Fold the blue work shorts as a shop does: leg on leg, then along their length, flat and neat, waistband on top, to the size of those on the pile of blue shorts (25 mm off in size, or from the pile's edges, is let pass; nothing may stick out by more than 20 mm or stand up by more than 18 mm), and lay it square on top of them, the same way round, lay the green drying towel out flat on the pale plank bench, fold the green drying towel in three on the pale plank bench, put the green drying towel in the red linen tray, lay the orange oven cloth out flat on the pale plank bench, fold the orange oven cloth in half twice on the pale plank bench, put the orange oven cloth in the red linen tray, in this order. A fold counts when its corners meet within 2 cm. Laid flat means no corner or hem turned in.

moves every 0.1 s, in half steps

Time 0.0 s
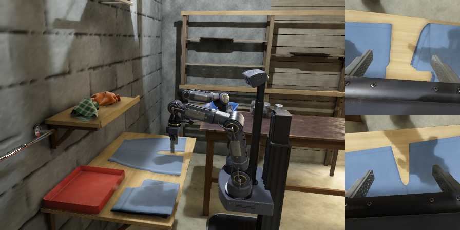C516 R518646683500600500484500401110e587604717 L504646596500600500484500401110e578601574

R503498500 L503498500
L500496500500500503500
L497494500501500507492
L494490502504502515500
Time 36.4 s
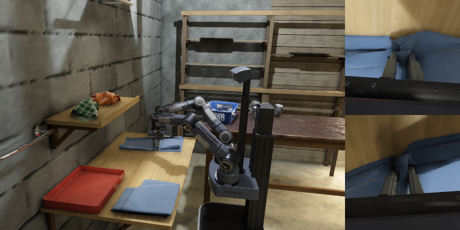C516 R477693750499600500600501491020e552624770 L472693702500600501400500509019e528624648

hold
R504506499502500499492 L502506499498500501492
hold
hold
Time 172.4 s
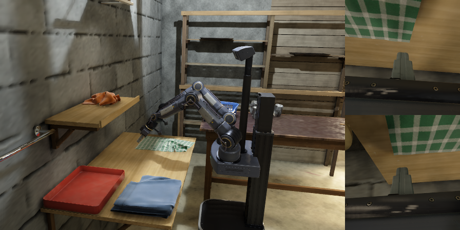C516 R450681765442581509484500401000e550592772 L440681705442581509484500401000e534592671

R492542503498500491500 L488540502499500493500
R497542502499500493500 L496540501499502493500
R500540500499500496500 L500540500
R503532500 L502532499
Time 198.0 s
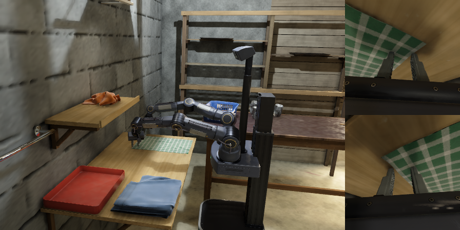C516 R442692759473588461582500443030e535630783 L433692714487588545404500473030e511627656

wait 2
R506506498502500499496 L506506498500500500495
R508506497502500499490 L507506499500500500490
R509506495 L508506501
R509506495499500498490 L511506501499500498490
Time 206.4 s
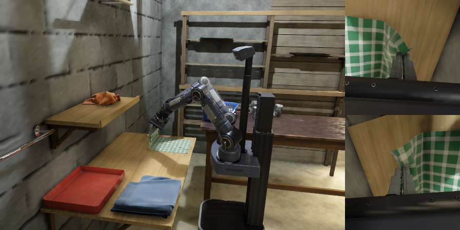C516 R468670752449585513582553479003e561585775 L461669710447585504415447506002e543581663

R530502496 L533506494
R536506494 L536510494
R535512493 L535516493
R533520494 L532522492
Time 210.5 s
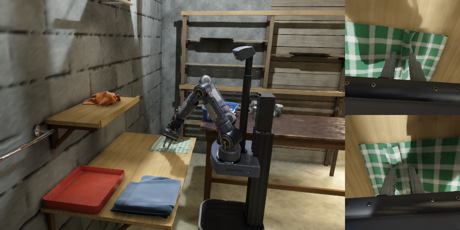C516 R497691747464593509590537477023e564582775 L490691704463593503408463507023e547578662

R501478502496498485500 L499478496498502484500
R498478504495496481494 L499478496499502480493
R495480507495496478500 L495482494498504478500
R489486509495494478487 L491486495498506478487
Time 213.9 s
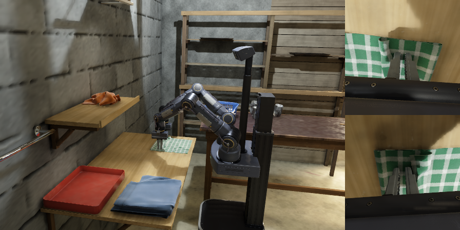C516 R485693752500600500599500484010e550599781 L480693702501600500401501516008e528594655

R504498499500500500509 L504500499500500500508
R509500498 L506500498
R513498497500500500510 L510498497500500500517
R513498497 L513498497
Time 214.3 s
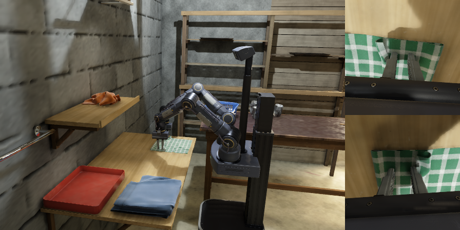C516 R487693752500600500599500484029e550598781 L481693702501600500401501516025e528593655

R513498497500500500509 L512498498500500500514
R513500497 L510500497
R513498497500500500510 L510500497501500502508
R512498498 L512498498
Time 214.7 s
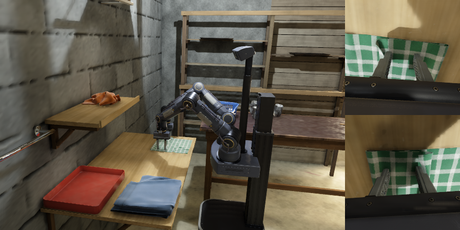C516 R489693752500600500599500484048e552597782 L483693702500600500401500516041e529592655

R513498497500500500509 L512498498500500500509
R513500497 L512500498
R513498497501500502510 L512500496500500500508
R513498497 L512498496
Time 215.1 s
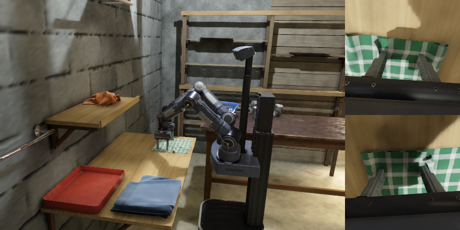C516 R492693751500600500599500484067e553596782 L485693701500600500401500516057e530591654

R513498497500500500509 L512498498500500500508
R513500497 L512500498
R513500497500500500510 L512500498500500500509
R513498497 L512498496
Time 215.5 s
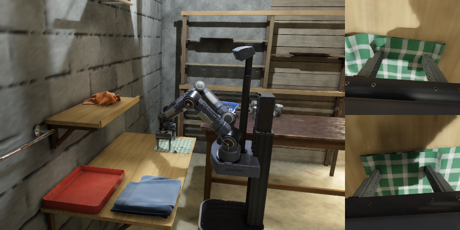C516 R494693751500600500599500484086e554595782 L487693701500600500401500516074e531590654

R513498497 L512500496
R514498499 L510500497
R512498498 L509498498
hold
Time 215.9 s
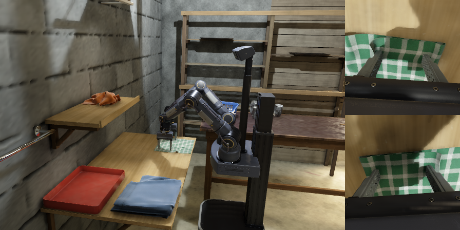C516 R496693751500600500599500484086e555593782 L489693701500600500401500516074e532589653

hold
hold
R502496499 L502496499
R502492499 L502494499
R502492499 L502492499
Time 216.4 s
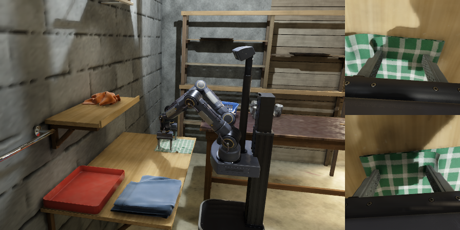C516 R496692751500600500599500484086e556593782 L489692701500600500401500516074e532589653

hold
R503496500 L503496498
R506498501 L505498493
R508498504 L507498492
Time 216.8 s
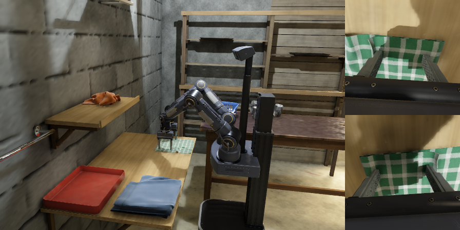C516 R496692751500600500599500484086e556593782 L489692700500600500401500516074e533588653

R508498504 L507500489
R509498505 L508500488
R511498504 L510498484
R513498507 L512498483
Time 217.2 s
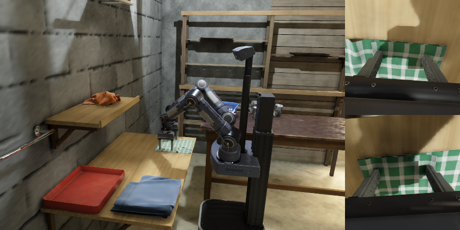C516 R498692752500600500599500484086e558592783 L491692697500600500401500516074e534587651

R515498506 L512498483
R512500506 L510500484
R510500503 L508498488
R507498502 L507498492
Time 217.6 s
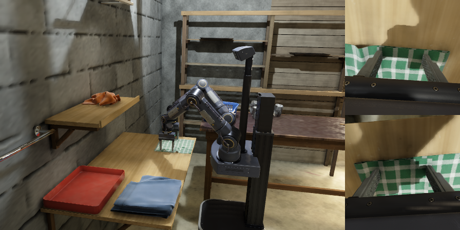C516 R500692753500600500599500484086e559591784 L492692695500600500401500516074e535586649

hold
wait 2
R502502499 L500500500
R502504499 L502502499
R502506499 L502506499
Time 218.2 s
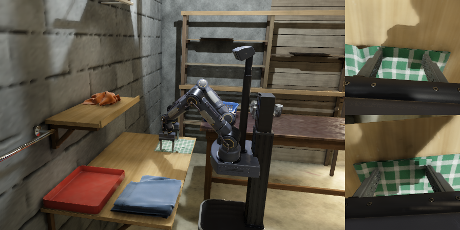C516 R501692753500600500599500484086e559591784 L492692695500600500401500516074e535586649

R502506499 L502508499
R502506499 L502506499
R500504500 L502504499
hold
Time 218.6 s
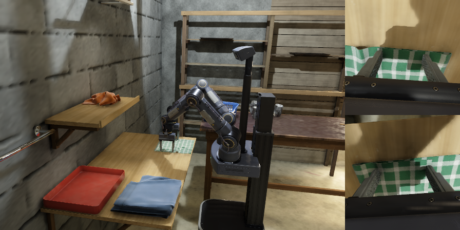C516 R501693753500600500599500484086e559591784 L492693695500600500401500516074e534586649

hold
R502504499
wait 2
R500504500 L499504498
L496504501
R497504500 L491504502
R496504501 L490504503
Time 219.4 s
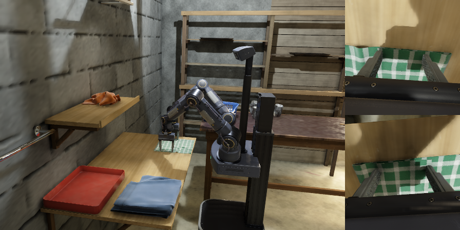C516 R500693753500600500599500484086e558592784 L491693695500600500401500516074e534587649

R494504502 L488504504
R494504502 L487504503
R494504502 L487504503
R496504501 L487504503
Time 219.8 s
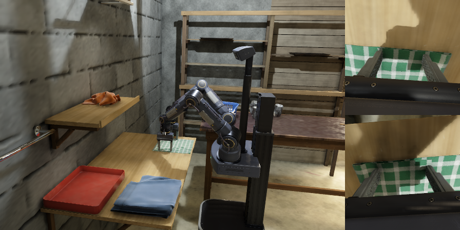C516 R499693754500600500599500484086e558592784 L489693696500600500401500516074e533588650

R497504502 L490504503
R498504501 L494504502
hold
hold
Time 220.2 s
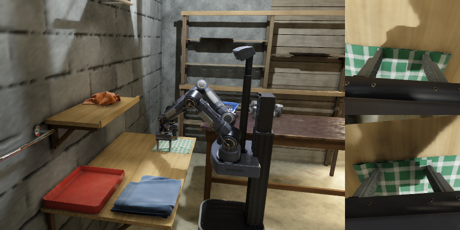C516 R498693754500600500599500484086e557592784 L487693696500600500401500516074e532589651

L500504500
hold
R500502500 L500502500
R500492500 L502492499
R503480500500500500490 L503480500500500500493
R509464498e517488505 L510464500
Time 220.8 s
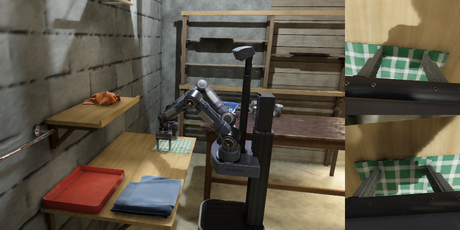C516 R498691754500600500599500484086e558592784 L487691696500600500401500516074e532588650

R518456493500500500476 L517454499500500500484
R528454488 L531454501
R542458482500500500474 L545460502500500500477
R549466479 L557468504
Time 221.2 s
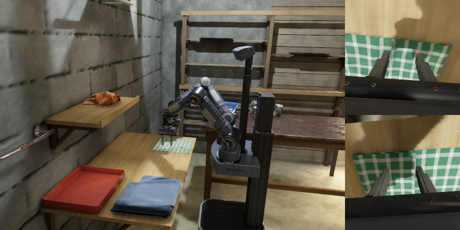C516 R505682751500600500599500484049e565587784 L494682697500600500401500516049e538583648

R554476478500500500492 L558476502500500500492
R554486478 L558484502
R552490479500500500493 L557490501500500500493
R554492478 L558494500
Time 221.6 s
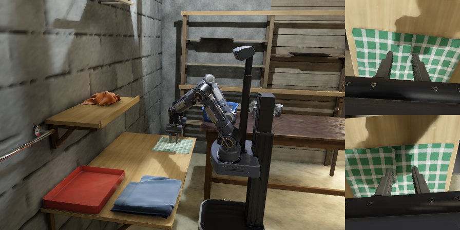C516 R515679747499600500599501484034e572581782 L505679697500600500401500516034e545578646

R552494479500500500496 L556496499500500500496
R545498482 L547496498
R534498485 L536496500
R519498492 L520500499
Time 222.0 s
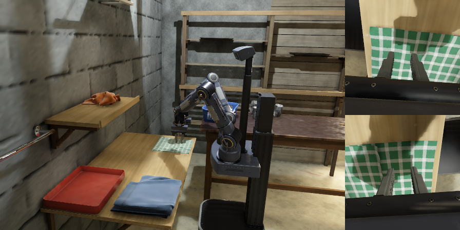C516 R523679744499600500599501484030e577578781 L514679697500600500401500516030e550575644

L507500499
hold
hold
R513502497 L513502497
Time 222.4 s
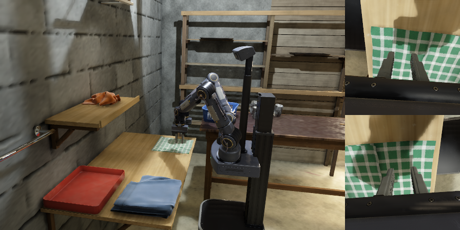C516 R524679744500600500599500484030e578578781 L514679697500600500401500516030e550575644

R525506496 L525504496
R537510496 L538510493
R542516495 L542516492
R542522495 L542522492
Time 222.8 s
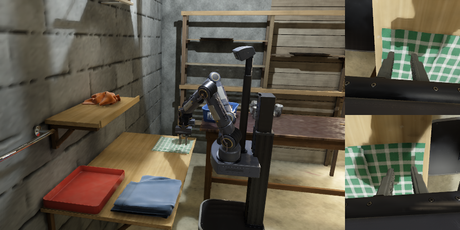C516 R531682743500600500599500484030e581576781 L522682696500600500401500516030e552573644

R539524495500500500497 L538524493500500500497
R532526495500500500497 L531528494
R527530496 L526530494
R520534497 L520534497
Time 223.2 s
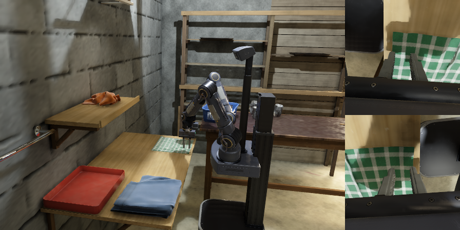C516 R537688742500600500599500484027e581576780 L528688695500600500401500516027e552573645

R516536498 L516536498
R510532497 L512532498
R508524497 L509526498
R504514499 L504514499
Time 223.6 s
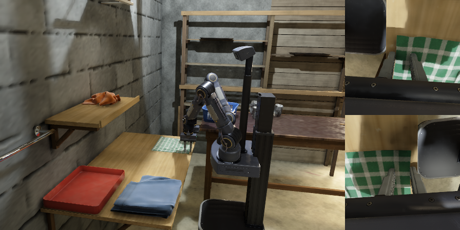C516 R539693741500600500599500484027e576578780 L529693695500600500401500516027e550575649

hold
hold
R500506500500500500496 L500506500500502500496
R498506501500500500490 L497506500499502498490
R496506501500500500490 L497506500499500498490
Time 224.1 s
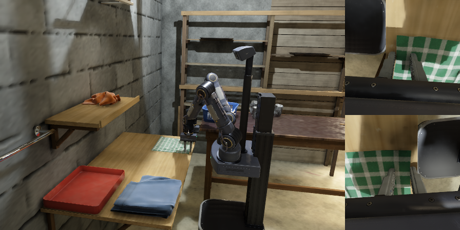C516 R539693742500600500599500484026e576578780 L529693695499600500401499517027e549575649

R496506501500500500490 L496506501500500497490
R496506501500500500496 L497506500502500499493
R494506502500500500491 L497506500500500500493
R494506502 L497506500
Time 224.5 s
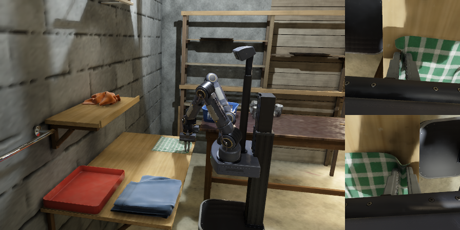C516 R538693742500600500599500484014e575578780 L528693695499600501401499517010e549575649

R496506501500500500497 L497506500499500498497
R494506502 L496506498
L497506500499500498495
R494506502 L496506498
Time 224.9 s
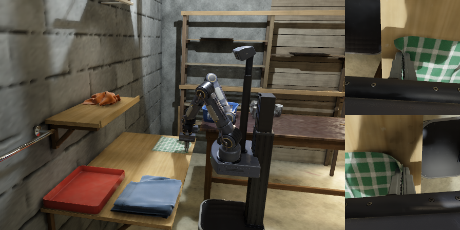C516 R537693742500600500599500484002e575579781 L527693695500600500401500517002e548575649

L496506498
hold
L497506500
hold
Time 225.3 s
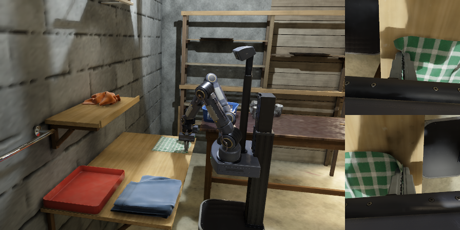C516 R536693742500600500599500484002e575579781 L527693695500600500401500517002e548576649

hold
hold
R494500502 L496500498
R490494503 L490494500
R484486502 L484486502
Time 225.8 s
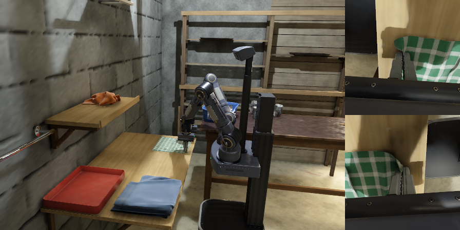C516 R535693742501600500599499484002e574579781 L525693695500600500401500517002e548576649

R481476502 L482476504
R477470503 L477470503
R471468505 L471468505
R470466504500500497500 L471466505500500497500
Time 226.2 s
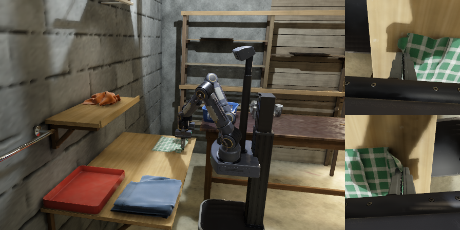C516 R529687743501600500599499484002e576578781 L520687696500600500401500517002e548576647

R470466504499500496500 L471466505501500494500
R471466505499500496500 L470466504501500494500
R472468507499500496500 L471468505498500494500
R471468505499500493500 L471468505498500494500
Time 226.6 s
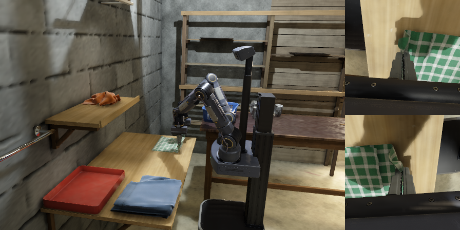C516 R524681744504600499599496484002e575579782 L514681697504600499401504517002e547576645

R469468506499500493500e482514507 L469470506498500494500
R468468505499500493500 L468470505499500493500
R469468506498500491500 L469468506500500490500
R468468505498500488500 L468468505498500488500
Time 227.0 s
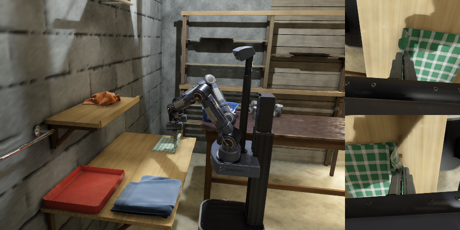C516 R517674746509600498598491484002e572581782 L507675699510600499402510517002e544578646

R468472505498500488500 L468472505497500487500
R467482506498500488500 L467482506497500487500
R467494506497500487500 L467492506498500488500
R468508505499500486500 L468508505497500487500
